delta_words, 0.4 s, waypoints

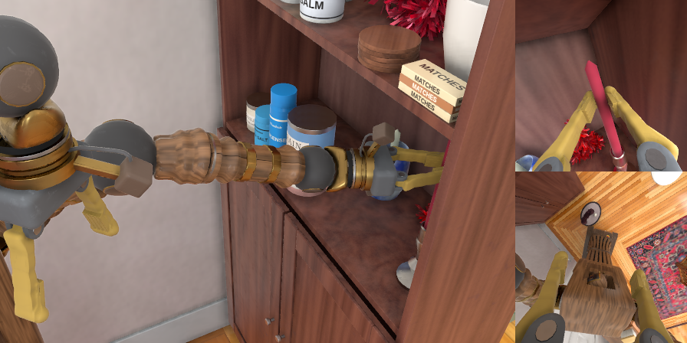R -183 382 342, 0 100 0, -35 0 -94, 100. L 292 497 641, 100 0 3, 3 0 -100, 13. Camera 1697, 0 62 79, 100 0 0

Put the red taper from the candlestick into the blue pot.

R near 1 tipaway 0 L left 1 up 4 near 1 tipnear 2 close 13
